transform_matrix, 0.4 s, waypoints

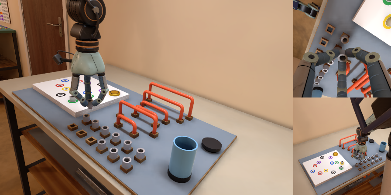R 365 -36 95, 0 -1 -100, 100 1 0, 15, tips 0 -15 145, 14 8 145, -15 8 145. Base. Camera 51 -501 362, 72 57 -40, 65 -75 9
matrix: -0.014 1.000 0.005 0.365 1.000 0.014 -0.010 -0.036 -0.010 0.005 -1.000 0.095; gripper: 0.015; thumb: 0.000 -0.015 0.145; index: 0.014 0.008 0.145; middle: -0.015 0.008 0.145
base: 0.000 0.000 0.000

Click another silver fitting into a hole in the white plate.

matrix: -0.014 1.000 0.007 0.417 1.000 0.014 -0.002 0.041 -0.002 0.007 -1.000 0.098; gripper: 0.000; thumb: 0.000 -0.009 0.143; index: 0.003 0.003 0.141; middle: -0.005 0.004 0.141
